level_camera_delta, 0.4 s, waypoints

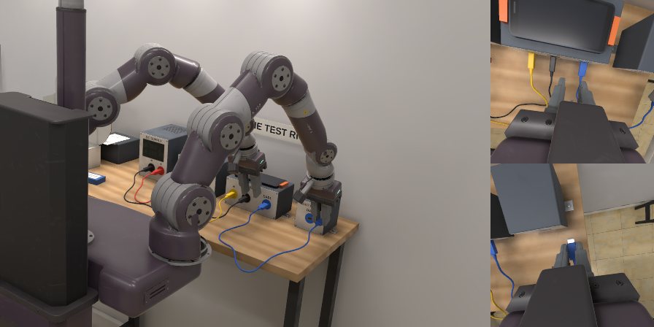R 256 584 1361, 18 94 30, 85 1 -53, 16. L 70 566 1474, 22 95 24, 84 -5 -54, 28. Base. Camera 657, 3 31 95, 100 -9 0

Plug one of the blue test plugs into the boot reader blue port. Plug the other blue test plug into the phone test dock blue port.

R500500500501500500484 L361464505504497502500 B500500500
